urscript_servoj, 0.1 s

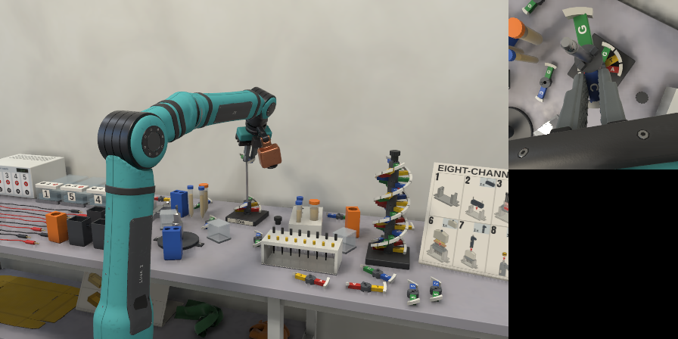R joints -5 3 89 23 71 124, 747 142 234, 25 39 -89, 84 -55 0, 13. Base. Camera -493 -777 590, 78 57 -25, 58 -81 -1
servoj([-0.0885, 0.0575, 1.5512, 0.3953, 1.2411, 2.1652])
rq_move(225)
set_base([0.000, 0.000, 0.0000])

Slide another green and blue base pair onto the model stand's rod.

servoj([-0.0899, 0.0584, 1.6648, 0.4090, 1.1352, 2.1200])
rq_move(255)
set_base([0.000, 0.000, 0.0002])
